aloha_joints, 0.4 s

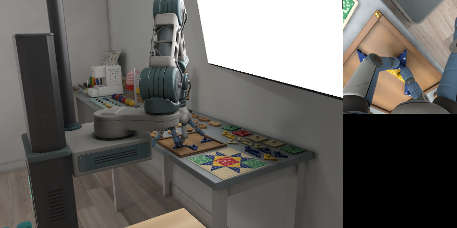R joints 41 -88 22 137 -3 17 -42, 367 110 34, 0 8 -100, 0 100 8, 10, tips 0 -14 158, 121 0 140, 0 15 158, -122 0 140. Torso joints 569. Base. Camera -245 -963 465, 46 85 -24, 87 -48 -3
[0.721, -1.539, 0.390, 2.387, -0.053, 0.305, -0.739, 0.06, 0.000, -0.014, 0.158, 0.121, 0.000, 0.140, 0.000, 0.015, 0.158, -0.122, 0.000, 0.140, 0.569, 0.000, 0.000, 0.000]

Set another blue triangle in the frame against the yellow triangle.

[0.721, -1.539, 0.396, 2.387, -0.052, 0.298, -0.740, 0.05, 0.000, -0.013, 0.157, 0.121, 0.000, 0.140, 0.000, 0.015, 0.158, -0.123, 0.000, 0.139, 0.569, 0.000, 0.000, 0.000]
